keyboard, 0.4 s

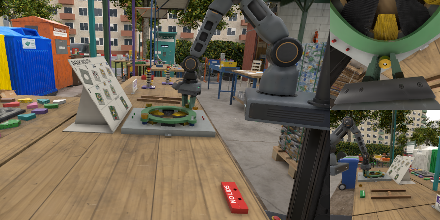R 118 235 993, -1 100 1, -83 -2 55, 27. Base. Camera 302, 1 26 97, 100 -3 0

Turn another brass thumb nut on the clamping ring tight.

> a1 k1 e49 x8
